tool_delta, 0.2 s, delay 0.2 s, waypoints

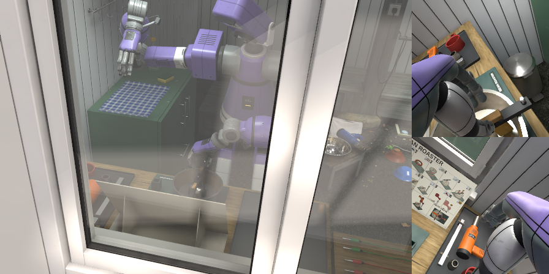R -246 611 1503, 0 100 0, -22 0 -98, 96, tips 15 -12 123, 21 106 124, 4 106 125, -13 107 122. L 27 952 1380, -3 100 7, 97 5 -24, 29, tips 15 -25 125, 21 -69 125, 4 -69 126, -12 -69 121. Base. Camera 1087, 2 51 86, 100 -5 0

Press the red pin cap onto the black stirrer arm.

R500500500500500500500 L501499485500500500501t500500500i500500500m500500500r500500500 B500500500
